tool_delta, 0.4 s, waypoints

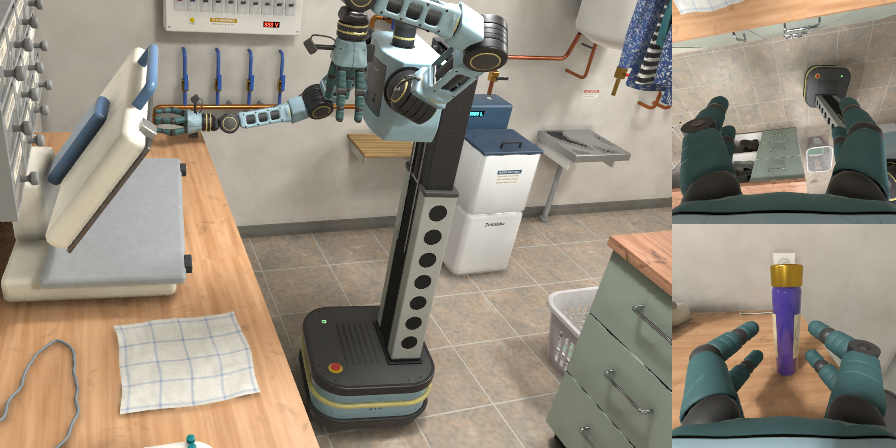R -480 771 1902, -97 -1 -24, -24 0 97, 50, tips 19 -34 131, 19 33 131, -19 33 131, -19 -33 131. L 63 420 1230, 0 100 0, -17 0 98, 112, tips 19 66 131, 19 -66 131, -19 -66 131, -19 66 131. Base. Camera 845, 6 49 87, 99 -11 0

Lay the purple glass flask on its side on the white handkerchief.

R500503536500499499502t500499500i500501500m500501500r500499500 L500500500 B500500500
